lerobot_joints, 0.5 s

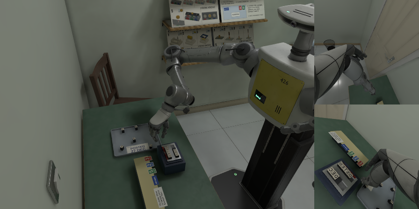R joints 53 62 -73 130 31 -67 78, 571 -172 141, -2 4 -100, 98 20 -1, 12, tips 15 31 134, 16 71 136, 7 47 80, -11 43 71. L joints 17 126 15 113 -83 77 -45, 501 379 583, 68 -32 -66, -19 -94 27, 104, tips 9 10 133, 25 -112 135, 6 -113 135, -11 -113 131. Torso joints 764. Base. Camera 888 542 939, -31 -73 -61, -92 39 0
{"right_j1.pos": 52.5, "right_j2.pos": 62.5, "right_j3.pos": -72.8, "right_j4.pos": 129.9, "right_j5.pos": 31.3, "right_j6.pos": -67.2, "right_j7.pos": 78.0, "right_grip.pos": 12, "right_thumb_x.pos": 15.3, "right_thumb_y.pos": 30.6, "right_thumb_z.pos": 134.2, "right_index_x.pos": 16.1, "right_index_y.pos": 71.1, "right_index_z.pos": 135.9, "right_middle_x.pos": 6.7, "right_middle_y.pos": 46.8, "right_middle_z.pos": 79.7, "right_ring_x.pos": -10.7, "right_ring_y.pos": 43.2, "right_ring_z.pos": 70.9, "left_j1.pos": 16.7, "left_j2.pos": 125.9, "left_j3.pos": 15.3, "left_j4.pos": 113.2, "left_j5.pos": -83.0, "left_j6.pos": 76.5, "left_j7.pos": -45.4, "left_grip.pos": 100, "left_thumb_x.pos": 8.8, "left_thumb_y.pos": 9.9, "left_thumb_z.pos": 133.1, "left_index_x.pos": 24.9, "left_index_y.pos": -112.5, "left_index_z.pos": 134.8, "left_middle_x.pos": 6.5, "left_middle_y.pos": -112.5, "left_middle_z.pos": 135.3, "left_ring_x.pos": -11.4, "left_ring_y.pos": -113.3, "left_ring_z.pos": 131.3, "t1.pos": 764.1, "forward.pos": 0.0, "left.pos": 0.0, "turn_left.pos": 0.0}

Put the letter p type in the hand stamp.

{"right_j1.pos": 63.5, "right_j2.pos": 70.3, "right_j3.pos": -83.4, "right_j4.pos": 112.4, "right_j5.pos": 82.6, "right_j6.pos": -30.2, "right_j7.pos": 9.2, "right_grip.pos": 12, "right_thumb_x.pos": 15.4, "right_thumb_y.pos": 30.1, "right_thumb_z.pos": 134.2, "right_index_x.pos": 16.0, "right_index_y.pos": 70.7, "right_index_z.pos": 135.8, "right_middle_x.pos": 6.6, "right_middle_y.pos": 46.9, "right_middle_z.pos": 80.0, "right_ring_x.pos": -10.7, "right_ring_y.pos": 43.7, "right_ring_z.pos": 70.4, "left_j1.pos": 16.5, "left_j2.pos": 126.0, "left_j3.pos": 15.4, "left_j4.pos": 113.1, "left_j5.pos": -82.9, "left_j6.pos": 76.4, "left_j7.pos": -45.4, "left_grip.pos": 100, "left_thumb_x.pos": 8.8, "left_thumb_y.pos": 9.9, "left_thumb_z.pos": 133.1, "left_index_x.pos": 24.9, "left_index_y.pos": -112.5, "left_index_z.pos": 134.8, "left_middle_x.pos": 6.5, "left_middle_y.pos": -112.5, "left_middle_z.pos": 135.3, "left_ring_x.pos": -11.4, "left_ring_y.pos": -113.3, "left_ring_z.pos": 131.3, "t1.pos": 763.8, "forward.pos": 0.0, "left.pos": 0.1, "turn_left.pos": 0.0}
